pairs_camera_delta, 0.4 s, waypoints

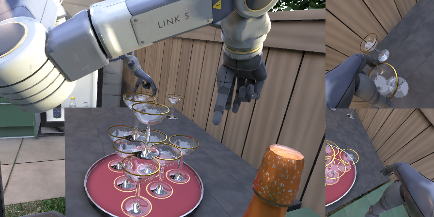R 127 7 457, -13 95 30, 49 -20 85, 96, tips 15 -12 123, 24 106 124, 6 106 125, -10 40 66, -22 39 59. L -101 -75 1215, -13 95 30, -98 -7 -19, 90, tips 15 8 124, 24 -98 125, 6 -96 125, -10 -40 66, -21 -39 60. Base. Camera 1141, 13 -95 -30

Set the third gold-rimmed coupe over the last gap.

R: position x=+0 y=+0 z=+0 thumb thumb_x=+0 thumb_y=+0 thumb_z=+0 index index_x=+0 index_y=+0 index_z=+0 middle middle_x=+0 middle_y=+0 middle_z=+0 ring ring_x=+0 ring_y=+0 ring_z=+0 little little_x=+0 little_y=+0 little_z=-1 | L: position x=+0 y=+0 z=+0 grip=-19 thumb thumb_x=+0 thumb_y=-18 thumb_z=+3 index index_x=+0 index_y=+9 index_z=+1 middle middle_x=+0 middle_y=+6 middle_z=+0 ring ring_x=+0 ring_y=+0 ring_z=-3 little little_x=+1 little_y=+0 little_z=-3 | base forward=+0 left=+0 turn_left=+0.0
